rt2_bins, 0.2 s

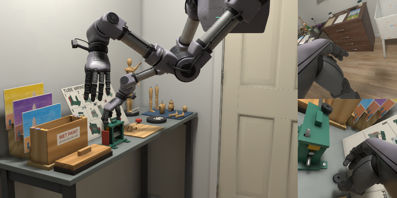R 388 -526 71, 0 0 -100, 97 25 0, 34, tips 15 22 125, 23 71 125, 5 72 125, -11 40 66, -27 38 59. L 598 198 374, 12 -2 -99, -13 -99 0, 96, tips 15 12 123, 26 -105 124, 5 -106 125, -16 -106 122, -40 -102 103. Base. Camera 760 1426 601, -28 -94 -20, -96 28 0

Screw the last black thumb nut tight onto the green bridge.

0 127 127 127 128 129 129 163 128 128 128 128 128 128 128 128 128 128 128 128 128 128 128 128 128 128 128 128 128 0 128 128 128 128 128 128 128 128 128 128 128 128 128 128 128 128 128 128
